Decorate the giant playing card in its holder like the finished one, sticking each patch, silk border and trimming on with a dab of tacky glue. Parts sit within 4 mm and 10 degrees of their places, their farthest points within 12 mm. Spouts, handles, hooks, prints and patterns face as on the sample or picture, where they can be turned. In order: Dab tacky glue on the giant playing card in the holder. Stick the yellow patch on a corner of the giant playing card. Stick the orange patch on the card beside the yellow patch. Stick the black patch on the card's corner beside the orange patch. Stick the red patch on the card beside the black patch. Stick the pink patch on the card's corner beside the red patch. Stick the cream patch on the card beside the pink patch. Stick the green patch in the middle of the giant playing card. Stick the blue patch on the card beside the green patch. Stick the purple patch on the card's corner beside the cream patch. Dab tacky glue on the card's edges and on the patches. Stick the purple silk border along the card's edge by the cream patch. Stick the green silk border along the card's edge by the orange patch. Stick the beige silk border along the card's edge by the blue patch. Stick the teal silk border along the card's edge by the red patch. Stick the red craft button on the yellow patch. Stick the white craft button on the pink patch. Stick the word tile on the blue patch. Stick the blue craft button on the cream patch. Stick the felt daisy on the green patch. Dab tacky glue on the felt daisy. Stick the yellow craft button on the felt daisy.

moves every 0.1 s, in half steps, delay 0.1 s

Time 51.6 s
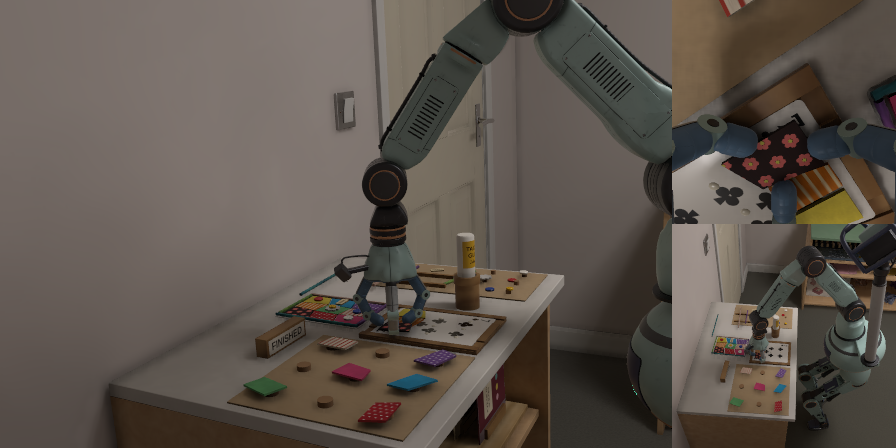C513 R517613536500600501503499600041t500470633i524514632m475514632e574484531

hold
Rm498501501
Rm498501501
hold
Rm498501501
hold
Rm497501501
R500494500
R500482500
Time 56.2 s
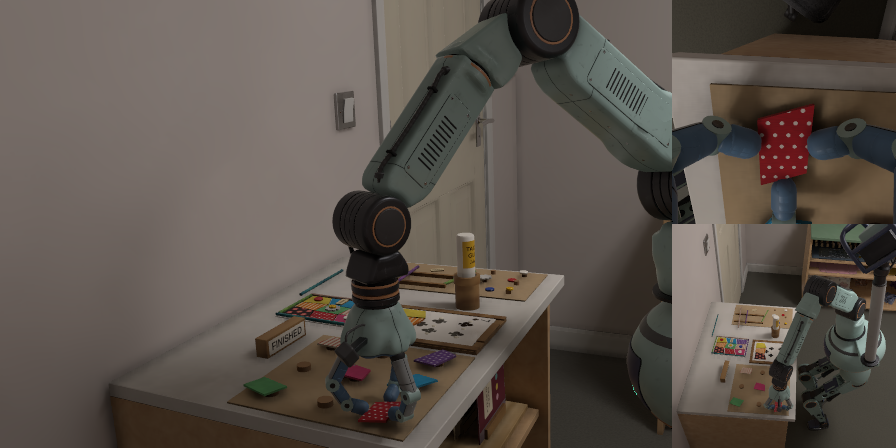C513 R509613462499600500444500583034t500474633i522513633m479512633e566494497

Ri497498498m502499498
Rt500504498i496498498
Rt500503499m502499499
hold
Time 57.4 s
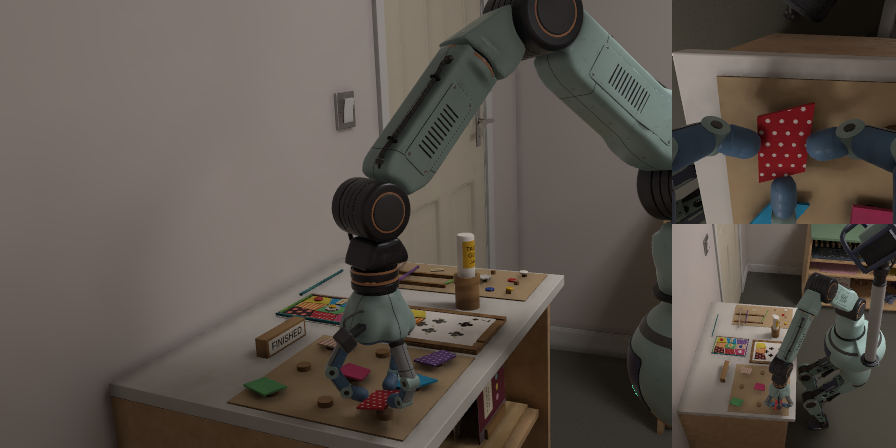C513 R509605464499600500448500585032t500474633i521513633m480511632e570488500

R527476572500550498500
R528492582500556498500
R529498585502558500500
R532500583502560500500
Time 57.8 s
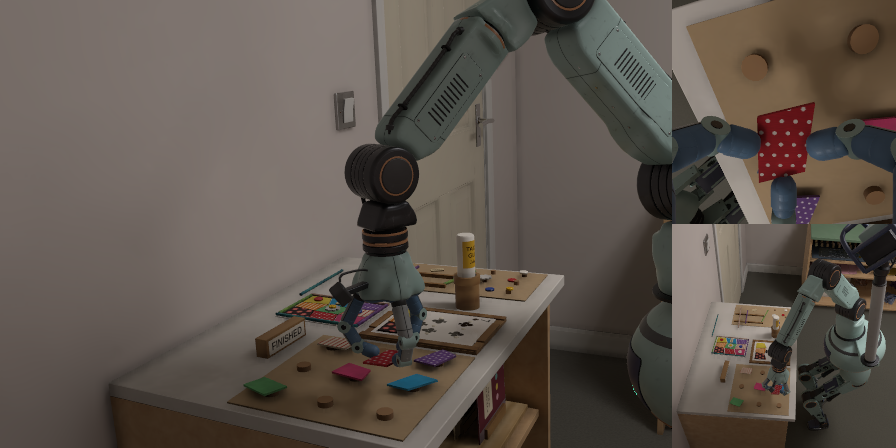C513 R515600479499600499482500598032t500474633i521513633m480511632e577481510

R532502583500558498500
R531502585500558498500
R531502585500558500500
R532500583502558500500
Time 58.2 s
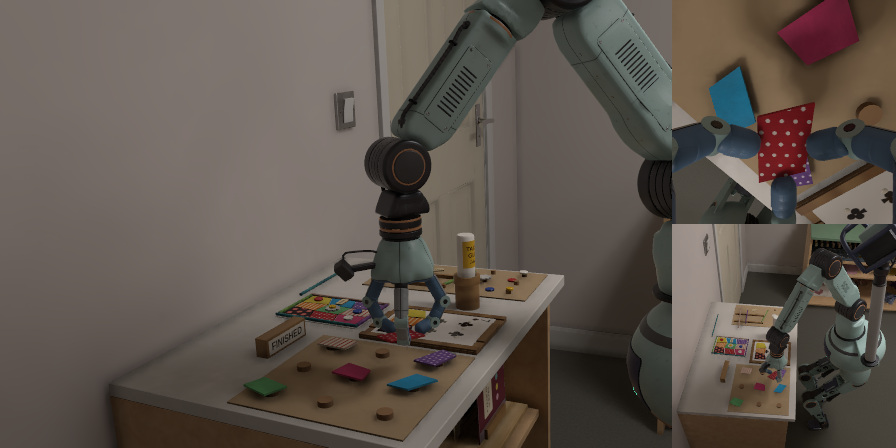C513 R521600498499600499526501596032t500474633i521513633m480511632e583476518

R532500583502558498500
R529500585502558498500
R530504583500558500500
R528520576500554500500
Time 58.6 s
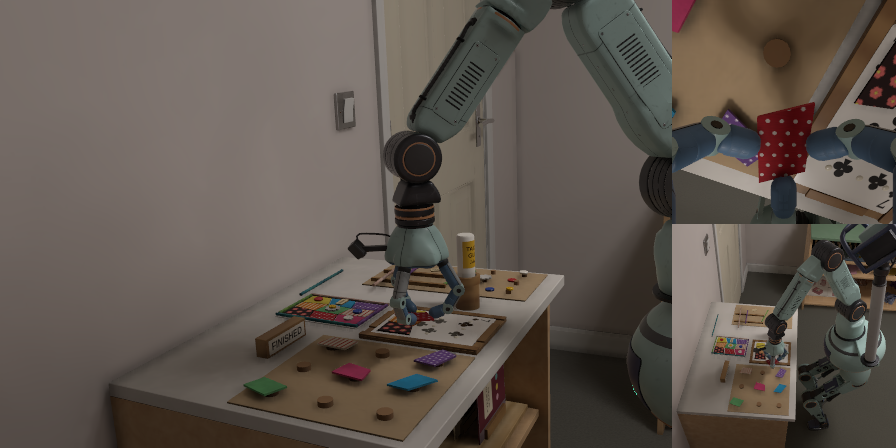C513 R528601516500600500565501576032t500474633i521513633m480511632e588473524

R524536566502546498500
R515548540502528498500
R506550517502512500500
R501540504
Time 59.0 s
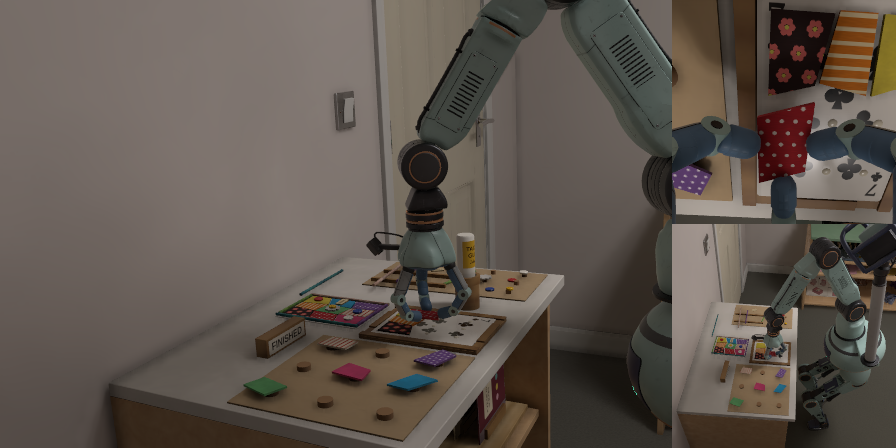C513 R532609528500600500584500555032t500474633i521513633m480511632e583476528

R500526500
hold
hold
R500500500
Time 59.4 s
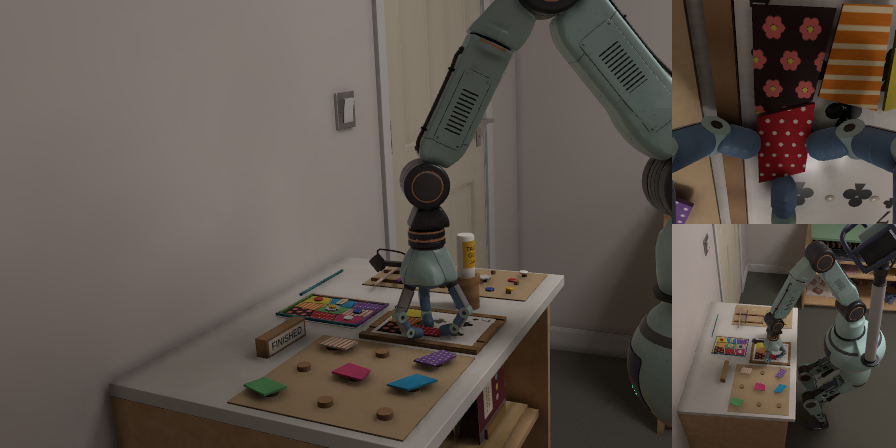C513 R532613528500600500584500554032t500474633i521513633m480511632e581478528

hold
Rt500502499m501500500
Rt500501500i499499500
Rt500499500i501501500m499501500
Rt500496500i503502500m497502500
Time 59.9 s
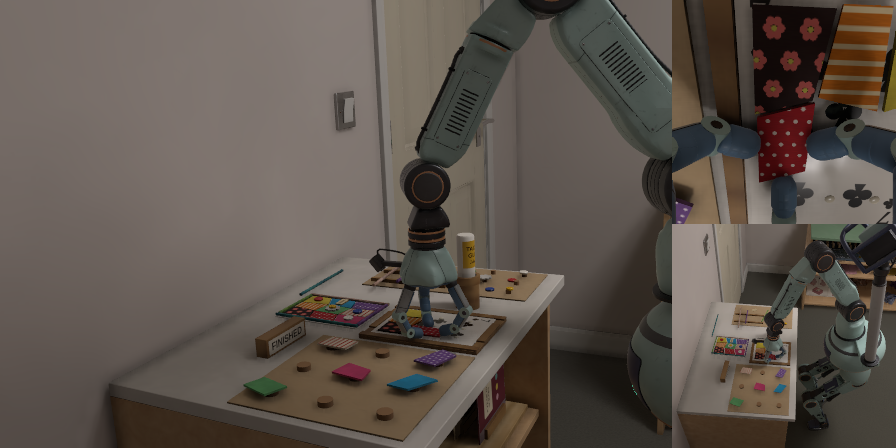C513 R532613528500600500584500554033t500474633i521513633m480511632e581478528

Rt500494501i505503500m495503500
Rt500495500i505502500m494503500
Rt500498500
hold
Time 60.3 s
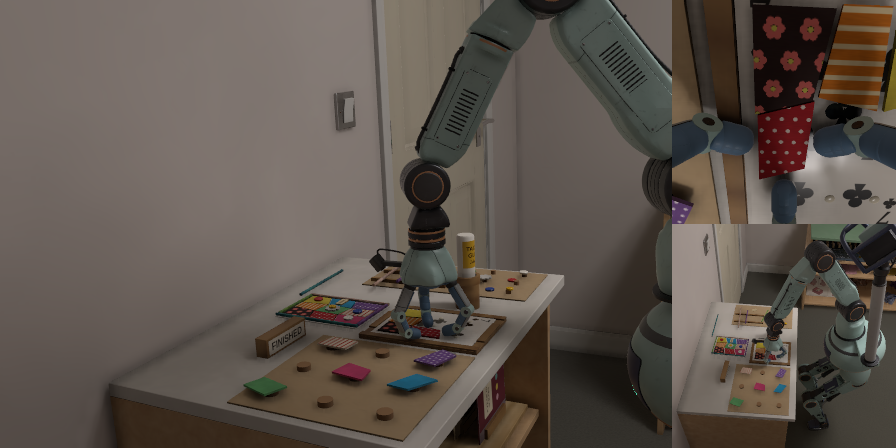C513 R532613528499600500584500554044t500469633i526516633m475514632e581478528

hold
Rt500501500
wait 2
R500486500t500499500i501500500m499501500
R498468498500498500500
R489446489500492500500
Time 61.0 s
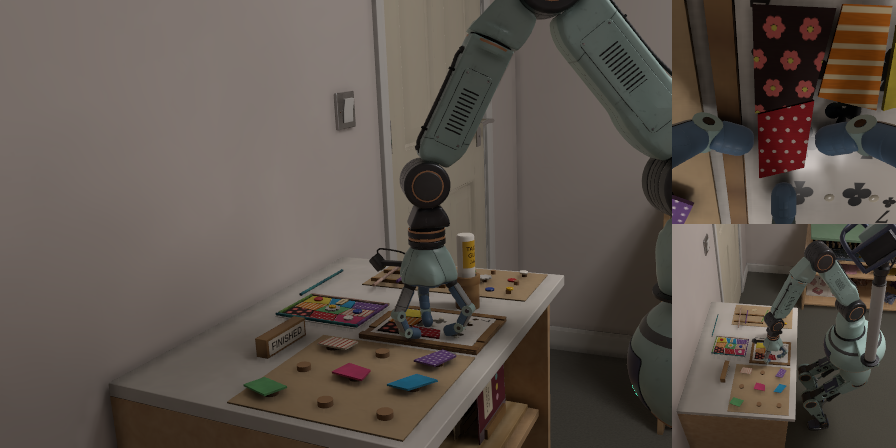C513 R532611528499600500584500555046t500469633i527516633m473515632e583476527

R477436475500484500500
R456452454500470500500
R436478437500456500500
R427496428500450498500
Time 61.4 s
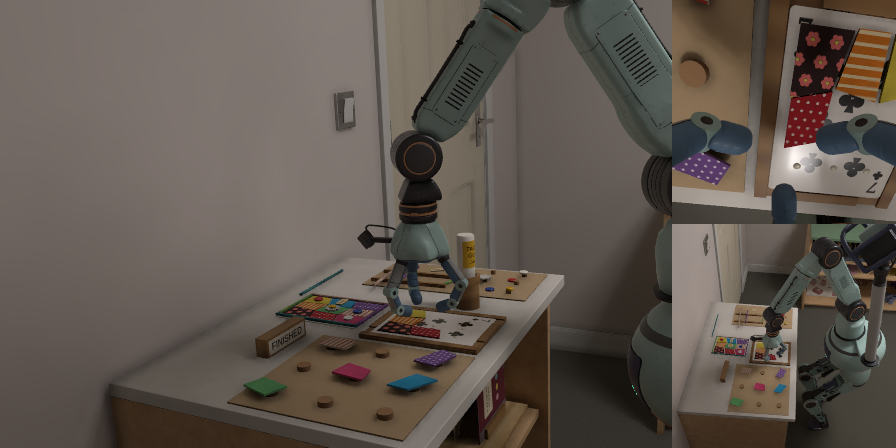C513 R525601521499600501573500568047t500469633i527516633m473516632e585475524

R427500426498450500500
R429502426498450500500
R429502428500452500500
R432504431500454502500
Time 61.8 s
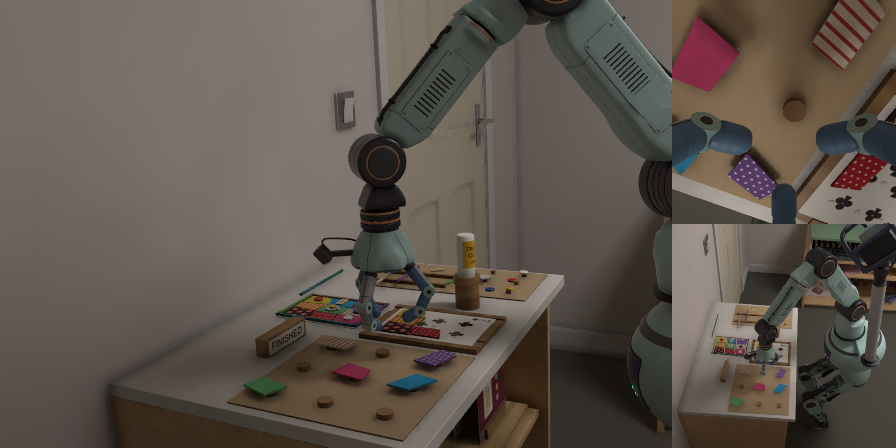C513 R510601505500600501543499590047t500468633i527516633m473516632e574483517

R441508440498458502500
R461520461498472502500
R481530479500486502500
R493524493
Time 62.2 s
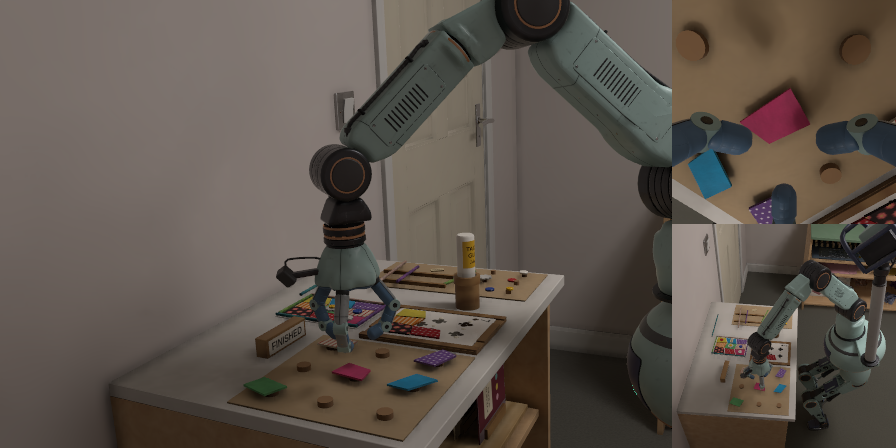C513 R499604494500600500519500598047t500468633i527516633m473516632e566490512

hold
hold
hold
R501516504
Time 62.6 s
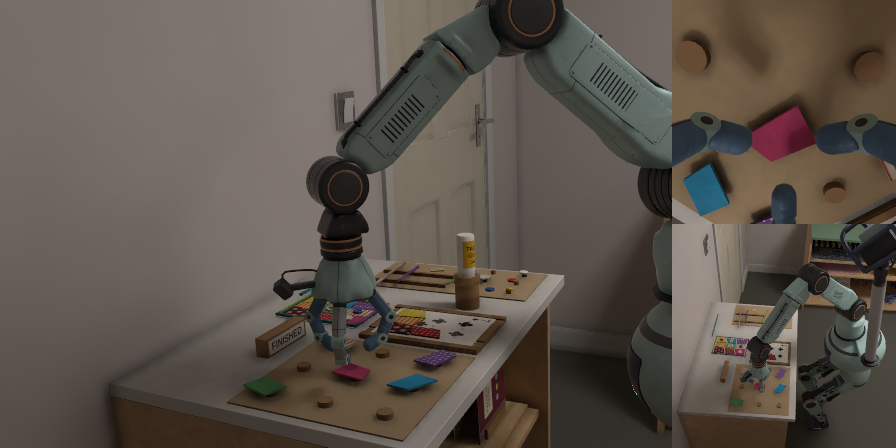C513 R498606493499600501518500598047t500468633i527516633m473516632e566490512

R503534506
R503538504
R502530502
R500518500
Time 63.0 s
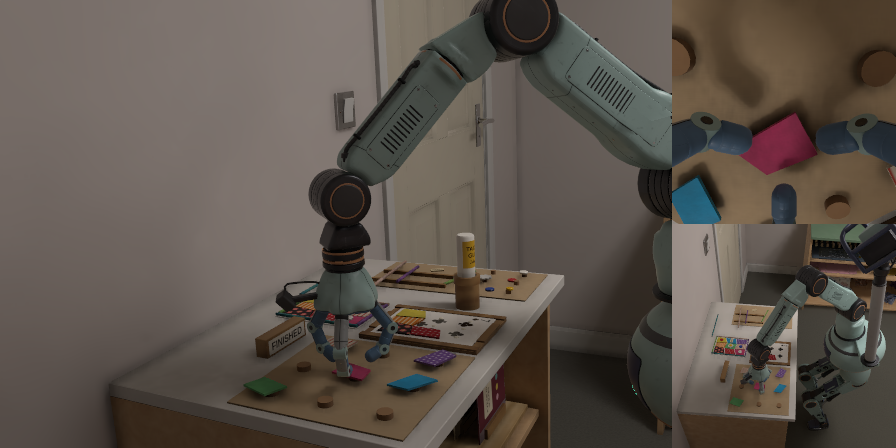C513 R499612494499600500518500598047t500468633i527516633m473516632e563493512

R500506500
hold
hold
Rt500504500i496498500m504498500
hold
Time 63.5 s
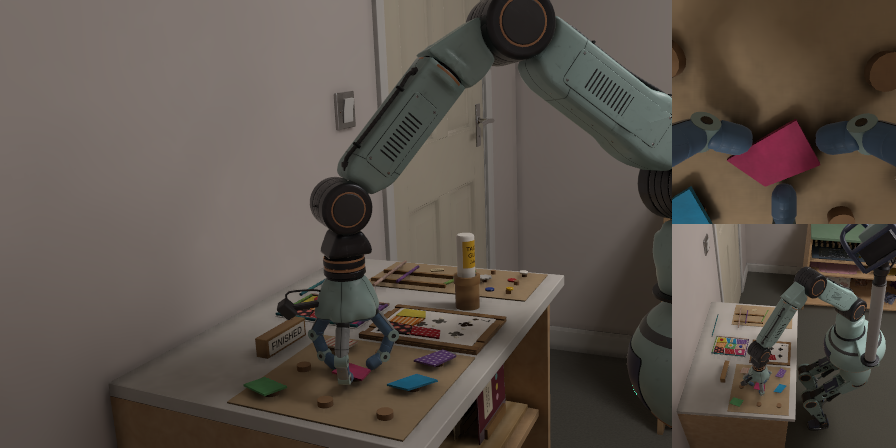C513 R499614494499600500518500598047t500469633i527516633m473516632e563494512

Ri495497500m504498500
Rt500506500i495497500m504497500
Rt500506500i495497500m504497500
Rt500501499i499499499m500500499
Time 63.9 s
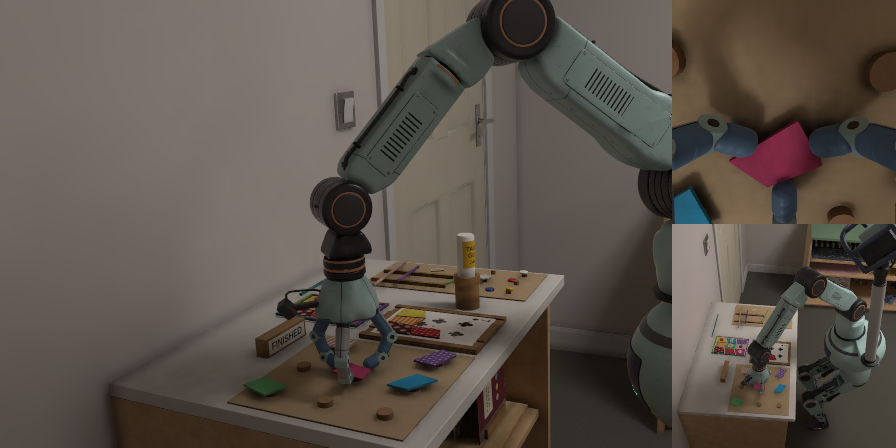C513 R499613494499600500518500598036t500474633i523513633m477513633e563493512

Rt500501498i497498497m503498498
hold
Rt500502499i497499499
hold
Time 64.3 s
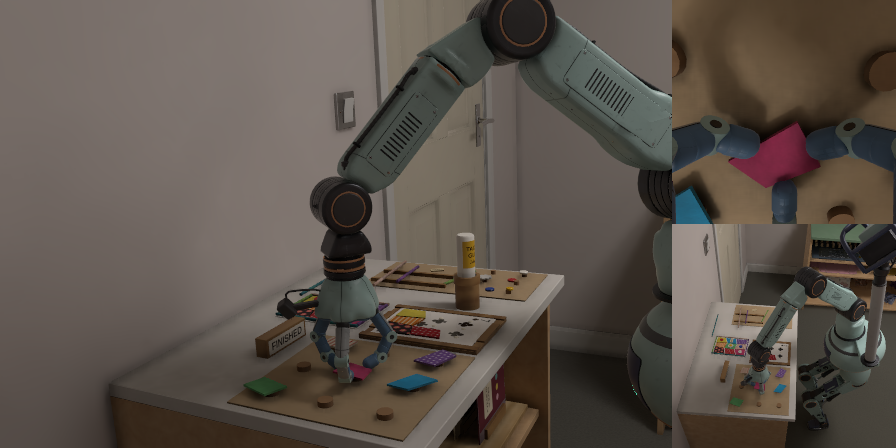C513 R499613494499600500518500598035t500474632i521512631m477513632e563493512

hold
R500486500
R502468500500498500500
R506446503500486500500
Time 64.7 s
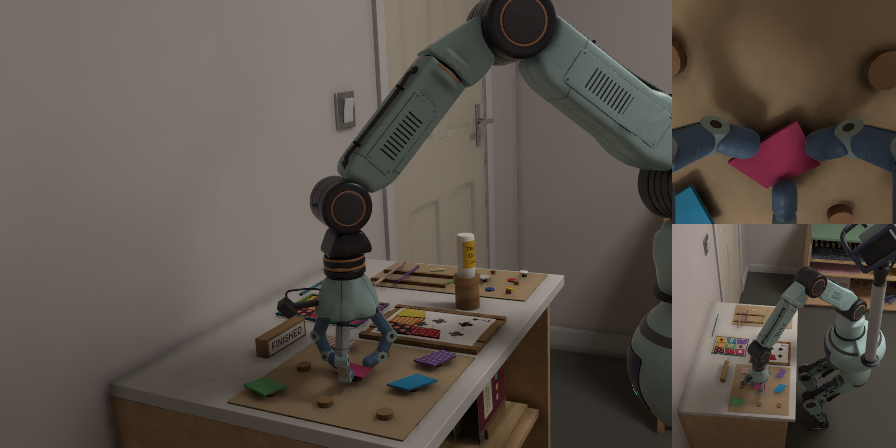C513 R499612494499600501518500598035t500474632i521512632m478514632e564493512

R515434508500468500500
R526452516500444500500
R535478523500424498500
R537496525500416498500
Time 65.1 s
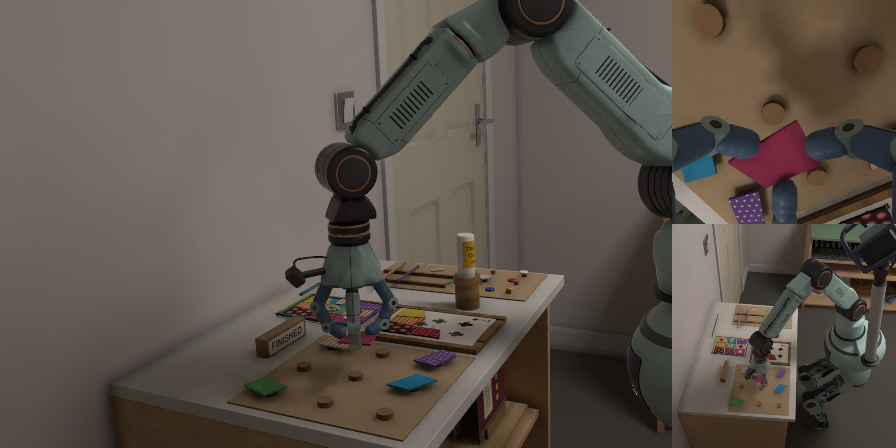C513 R503601496499600500486499599035t500474632i521512632m478514632e572484515

R537500525500414500500
R539500525500412500500
R541502526500412498500
R539502525500412498500
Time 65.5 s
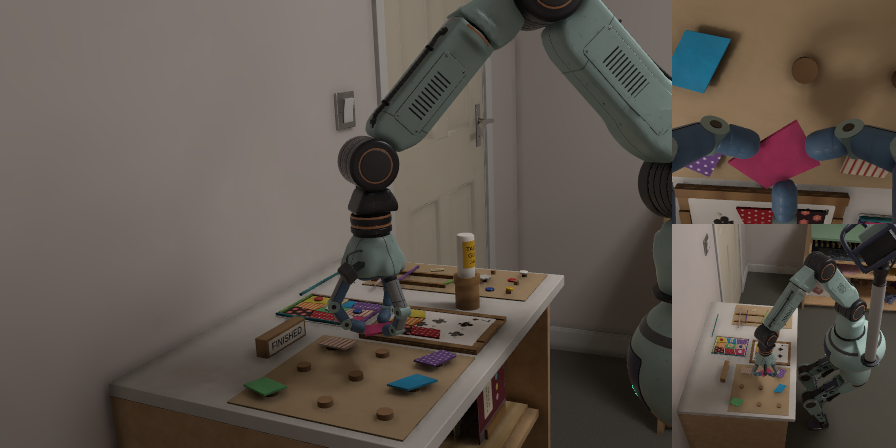C513 R512600502499600500430499571035t500474632i521512632m478514632e577480518

R539500525500412500500i498498498
R539500523500414500500
R539500523500414500500
R539502525500412500500
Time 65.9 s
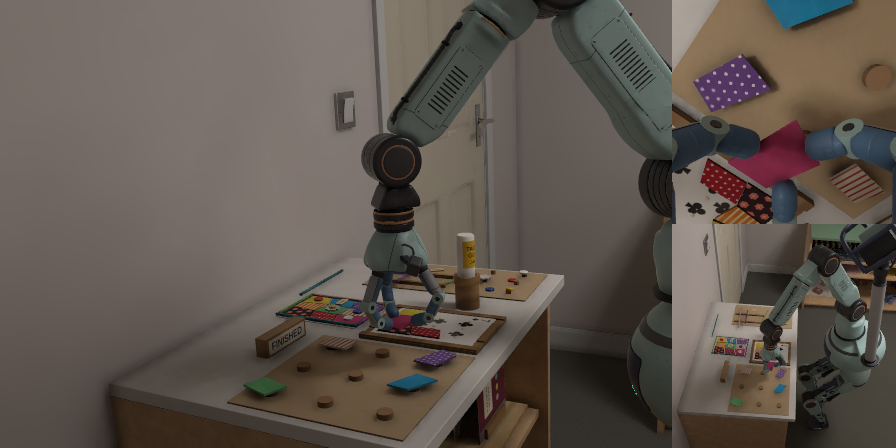C513 R520601507499600500401499514035t500474633i521512632m478513632e583476520

R539500525502414500500
R539500525502412500500
R541500526500412498500
R539500525500412498500
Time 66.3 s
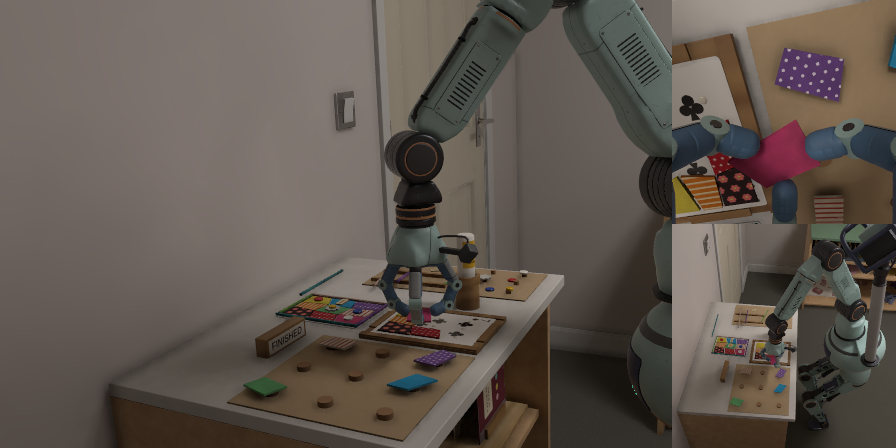C513 R529601513499600500413499450035t500474633i521512632m478513632e588473523

R539502523502414500500
R539500523502412500500
R539502525500414498500
R537514525500416498500
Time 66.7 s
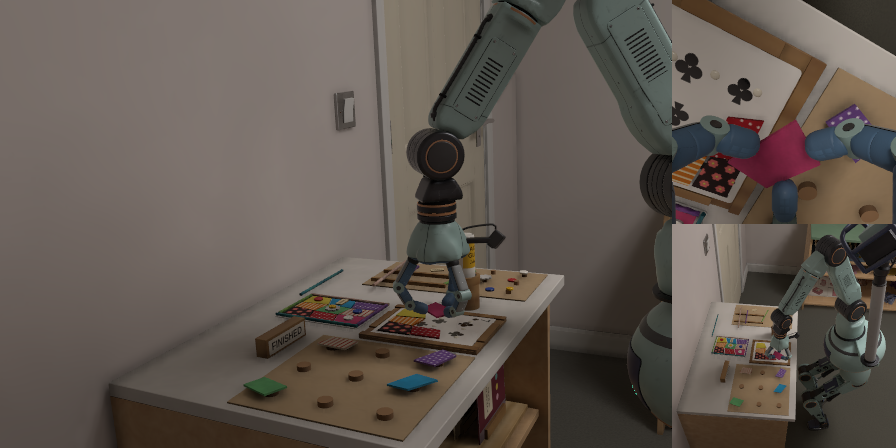C513 R537601518499600500461500408035t500474633i521512632m478514632e594470525

R534530521500426500500
R522546513500450500500
R509554505500476500500
R502546502
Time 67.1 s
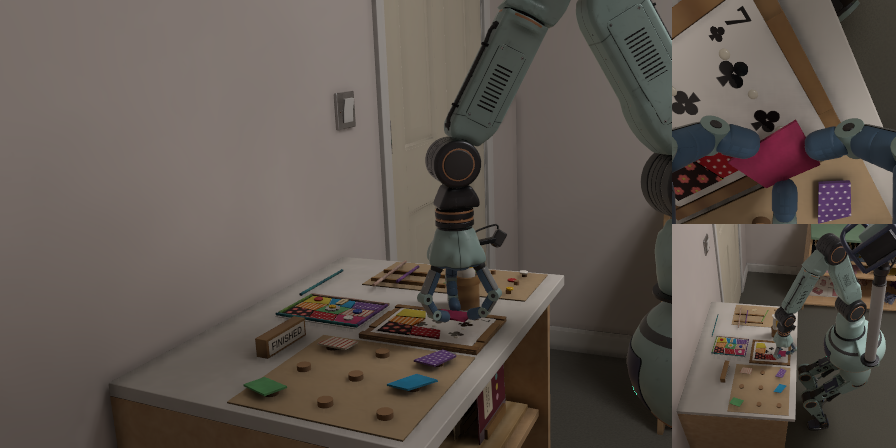C513 R543608522500600500506500400035t500474633i521512632m478513632e589473526

R500528500
R502512500
R500504500
hold
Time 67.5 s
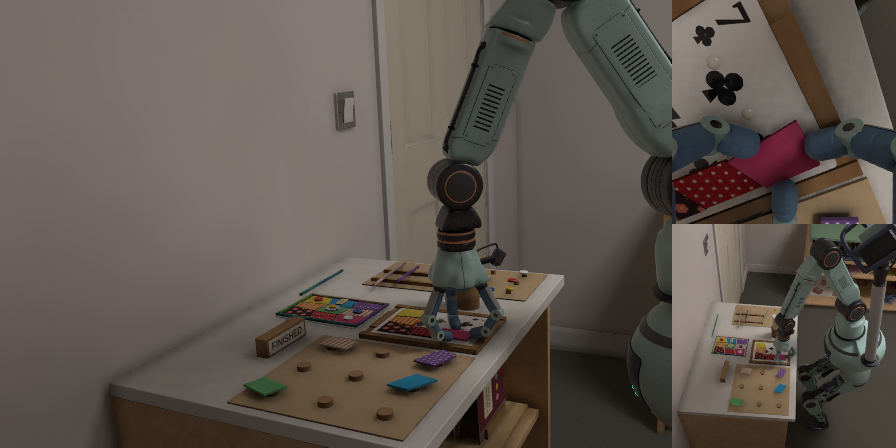C513 R544613522500600500507500400035t500474633i521512632m478513632e586474526

hold
hold
R500500498i498499499m502497499
hold
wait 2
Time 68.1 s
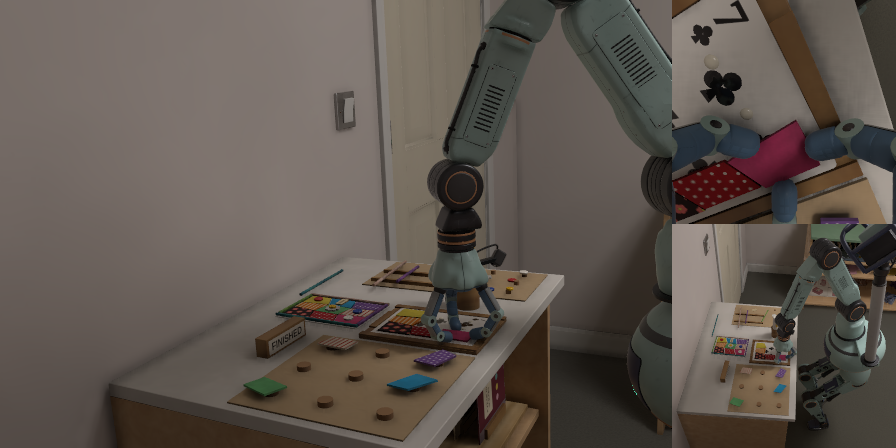C513 R543614522500600500507500400035t500474633i521512632m477513632e586474526

Rt500501500i499500500m501499500
Rt500500499i500499500m501500500
Rt500498500i502501500m498501500
Rt500495500i504502500m496502500
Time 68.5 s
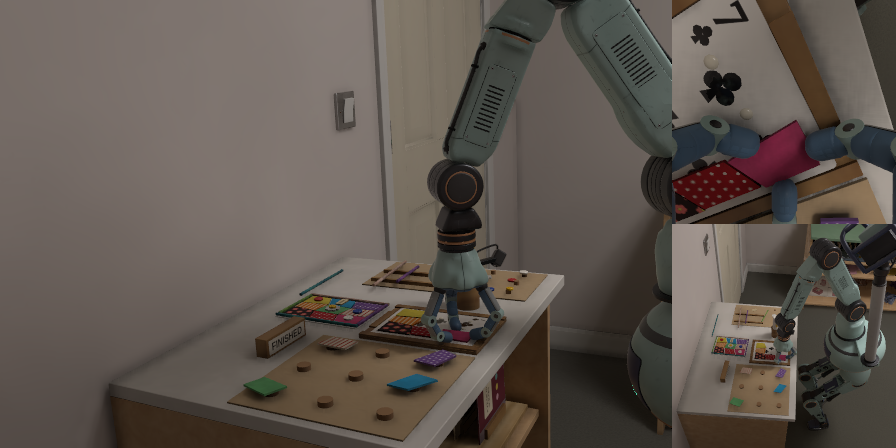C513 R543614522500600500506500400036t500473632i521512632m477514633e586474526

Ri504503500
Ri504503500
Ri503502500
hold
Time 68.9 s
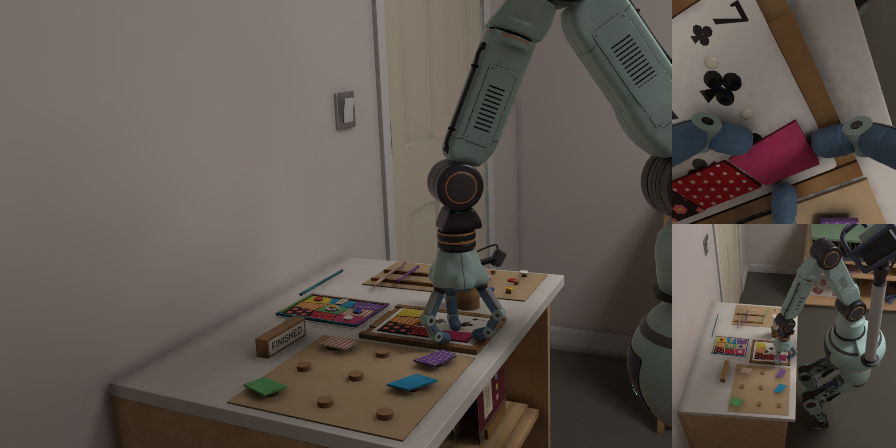C513 R543614522500600500506500400045t500469633i526515632m474515633e586474526

hold
hold
R500484500
R496466499
R478446499500502500500
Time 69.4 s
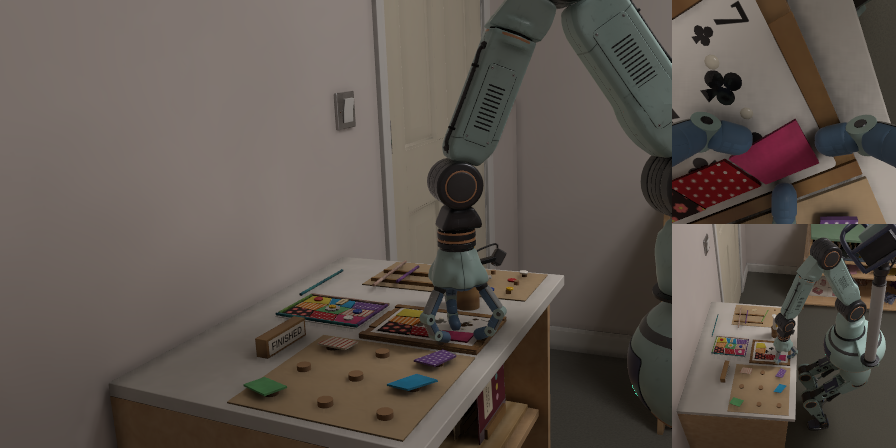C513 R543611522500600500506500400046t500468633i526516632m474516633e589473526

R454436498500504500500
R418454497500506500500
R387482497500506500500
R370496495500506498500m499500500
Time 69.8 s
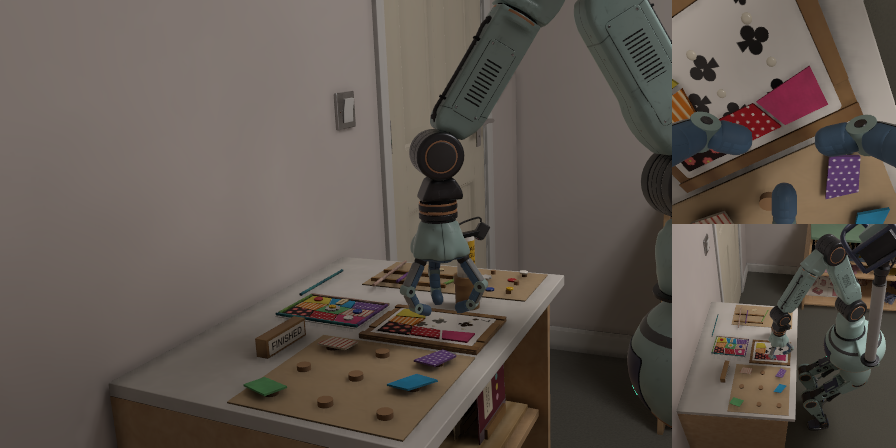C513 R530601521499600500503500400046t500468633i527516632m474516633e587474525

R370500495500508500500
R379504496500508502500
R393508498500506502500
R428522499500504502500
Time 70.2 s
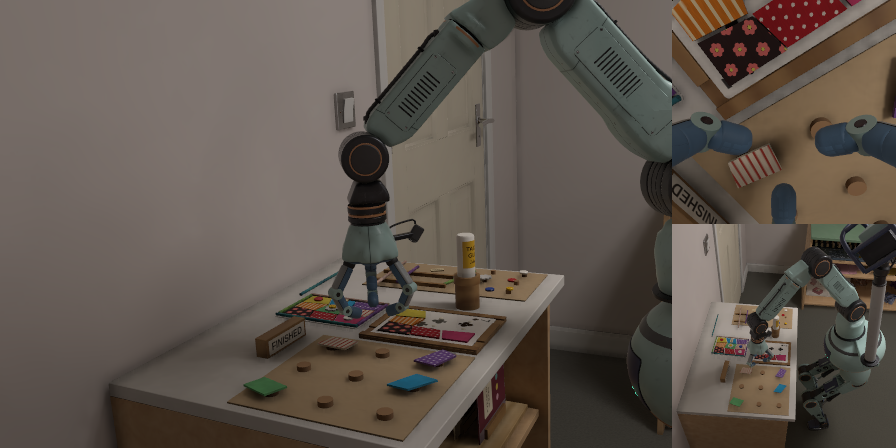C513 R503601520500600500498500400046t500469633i527516632m473516633e570486524

R462532499
R488522500502502502500
R498508500
hold
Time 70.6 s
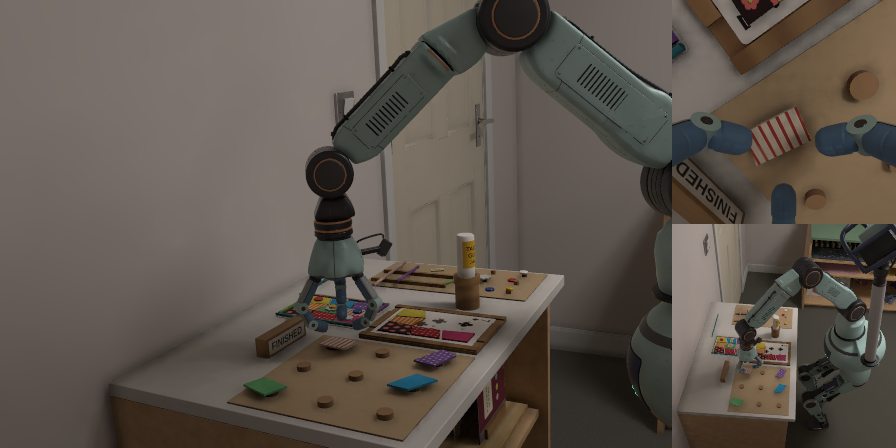C513 R496606520500600501496501400046t500469633i527516632m473516633e566490524

R500500500
R500504502
R498518502
R498532500
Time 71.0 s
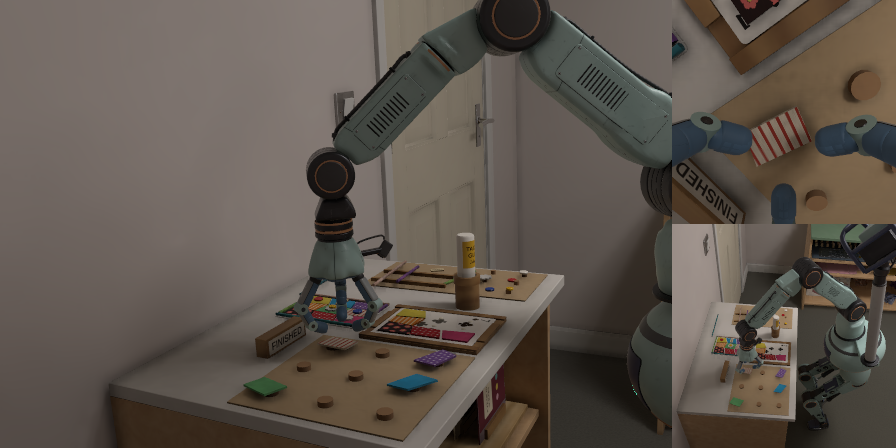C513 R496607520500600501496501400046t500469633i527516632m473516633e565491524

R500536500
R500530500
R500516500
R500506500
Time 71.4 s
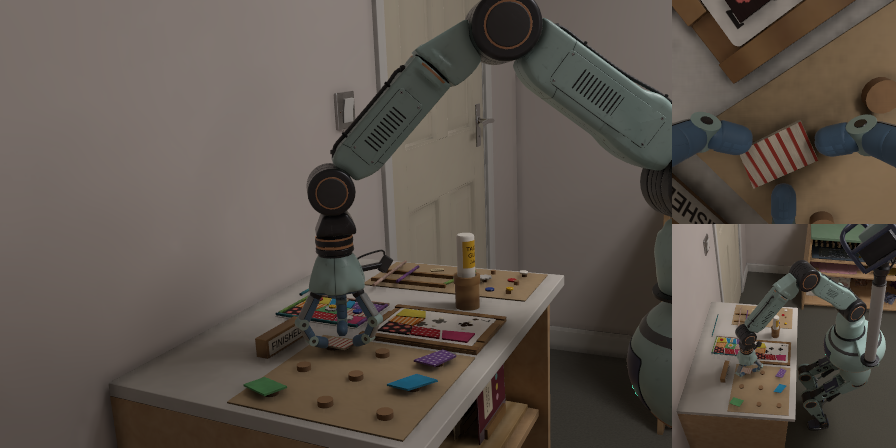C513 R496613520500600501496501400046t500469633i527516632m473516633e562494524

hold
hold
Rt500504500i496498501m505498500
hold
Ri496498500m504498500
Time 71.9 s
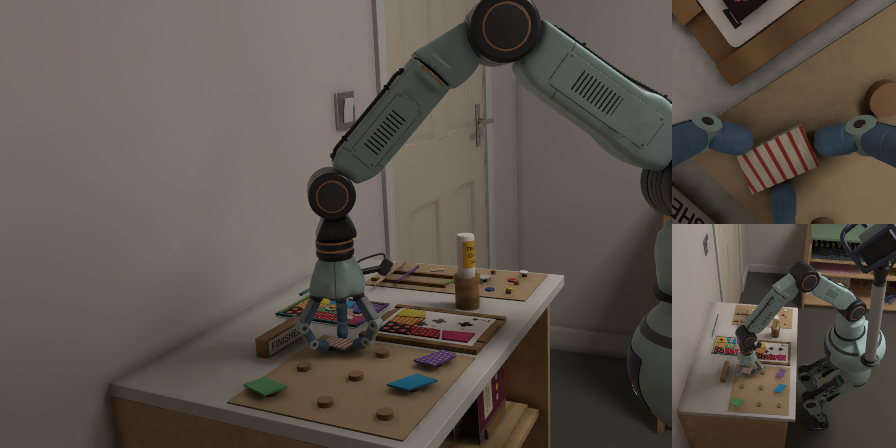C513 R496614520500600501496501400041t500471633i524514633m476514633e562494524

Rt500506500i495497500m504497500
Ri495497500m504497500
Rt500499500m502499500
Rt500501498i498498498m503498498
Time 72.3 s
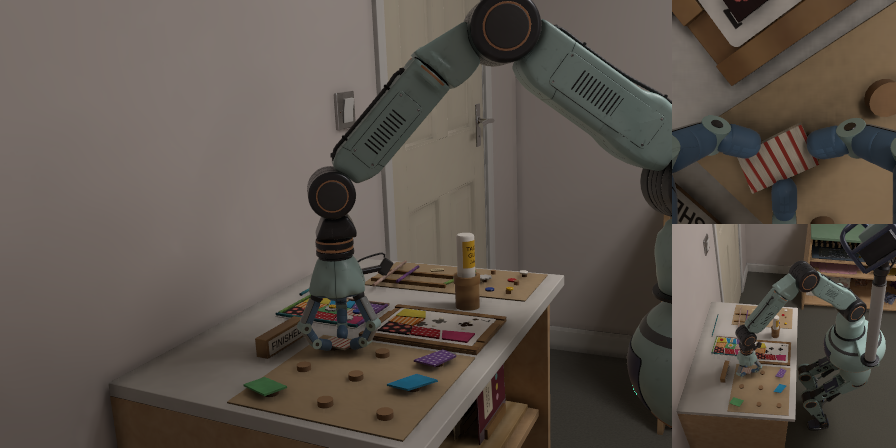C513 R496613520499600501496501400035t500474633i521513634m478513633e562494524

Ri498498497
Ri499499498
hold
Rm501498499
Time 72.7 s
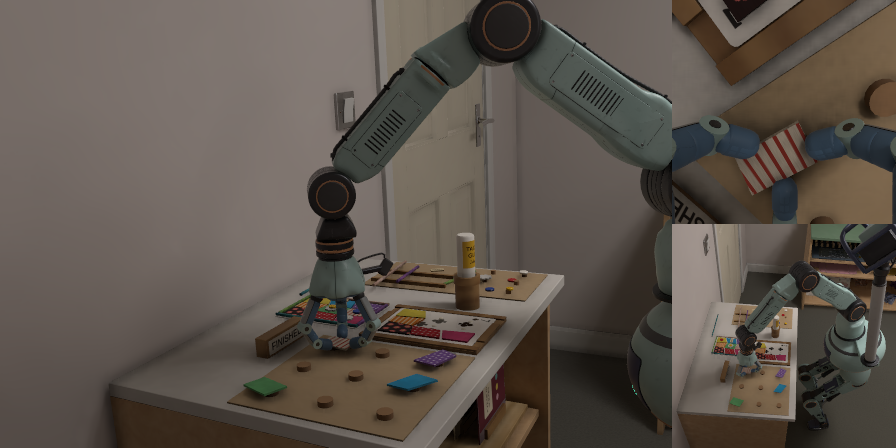C513 R496613520500600501496501400034t500474632i521512632m479513632e562494524

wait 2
R500488500
R502470500
R514448502
R533436506498498498500
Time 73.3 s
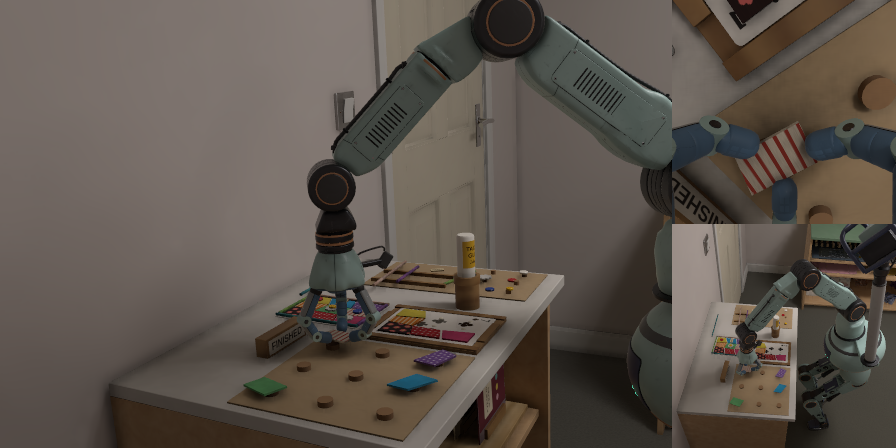C513 R497607520499600501496501400034t500474632i521512632m479513632e566490524

R569450513498494498500
R599476517498492498500
R614492519499492496500
R616500521501492496500
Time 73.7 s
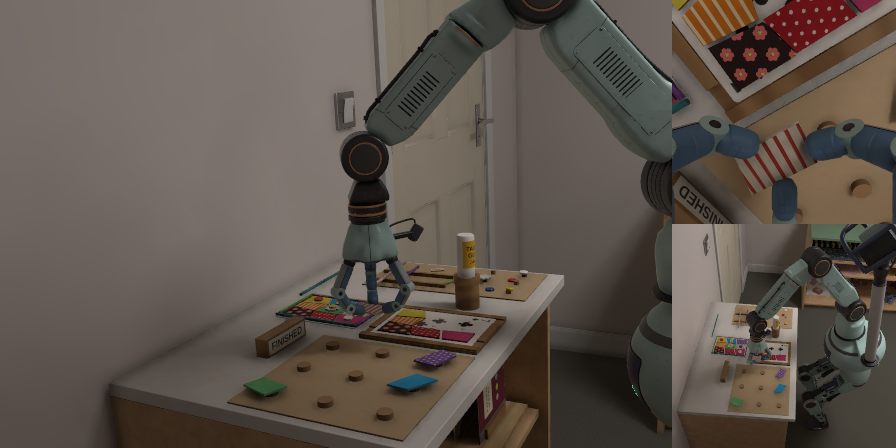C513 R516600524501600499501499400034t500474632i521512632m479513632e580479526

R616502521501490496500
R614504521499490496500
R608518520499492494500
R591534516499492496500
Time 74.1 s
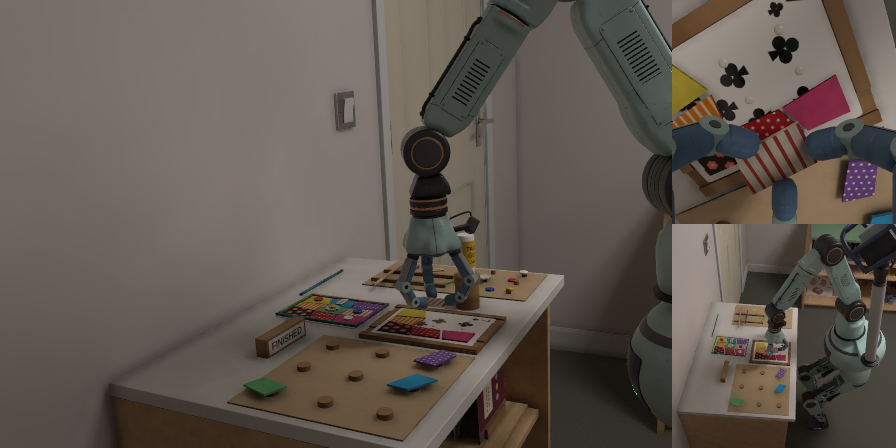C513 R540602528503600499508499400034t500473632i521512632m479513632e593471527

R555546509
R524548503500498498500
R504538501
R500524500
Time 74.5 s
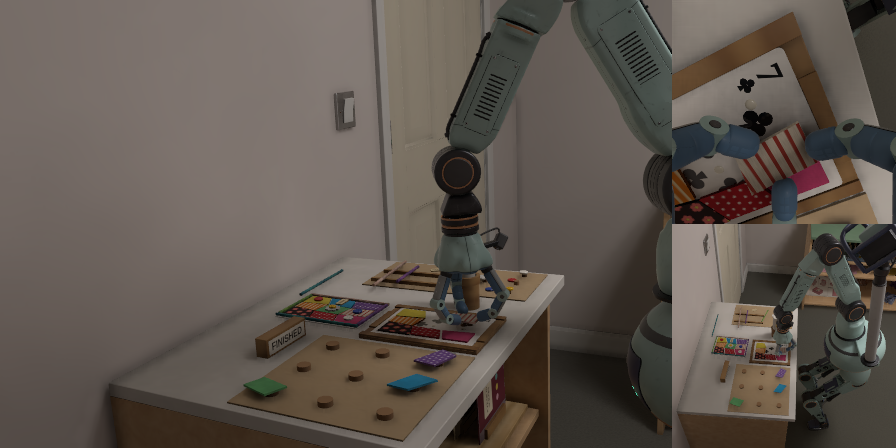C513 R548611530504600499510498401034t500473632i521512632m479513632e589473529

R500512500
hold
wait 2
Rt500501500i499500500m500498500
Rt500499500i499500500m501500500
